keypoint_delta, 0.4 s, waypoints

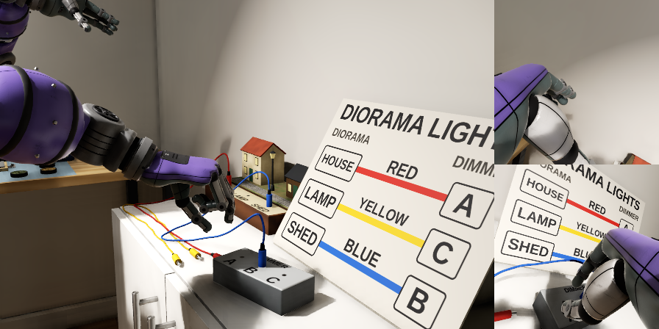R -48 259 769, 37 92 13, 93 -37 -3, 10, tips 15 29 124, 16 65 125, 7 43 74, -10 41 66. L -351 -52 1299, 78 60 -17, -30 13 -94, 96, tips 15 12 123, 21 -106 124, 4 -106 125, -13 -107 122. Base. Camera 1159, 0 22 98, 100 0 0

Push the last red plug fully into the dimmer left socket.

R490508570506496428495502447t500500500i500500500m500500500r500500499 L500500500 B500500500
